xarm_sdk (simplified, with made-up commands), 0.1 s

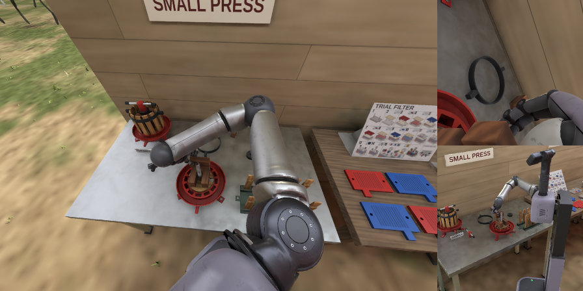R 428 -179 196, -22 -23 -95, 70 -71 0, 23, tips 13 21 104, 21 56 106, 5 56 105, -8 36 47. Base. Head -40 52. Camera 108 -50 713, 47 -39 -79, -64 -77 0
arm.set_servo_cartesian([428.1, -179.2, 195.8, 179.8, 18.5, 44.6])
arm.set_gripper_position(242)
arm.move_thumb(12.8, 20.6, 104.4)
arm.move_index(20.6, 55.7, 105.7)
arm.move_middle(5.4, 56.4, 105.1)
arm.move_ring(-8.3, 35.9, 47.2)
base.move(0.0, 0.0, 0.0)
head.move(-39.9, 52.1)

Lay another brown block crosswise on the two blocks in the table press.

arm.set_servo_cartesian([427.0, -177.5, 194.1, 179.9, 18.8, 44.7])
arm.set_gripper_position(83)
arm.move_thumb(14.6, 37.9, 99.6)
arm.move_index(19.0, 45.9, 103.0)
arm.move_middle(4.8, 49.0, 102.6)
arm.move_ring(-8.3, 35.5, 47.1)
base.move(0.2, 0.1, 0.0)
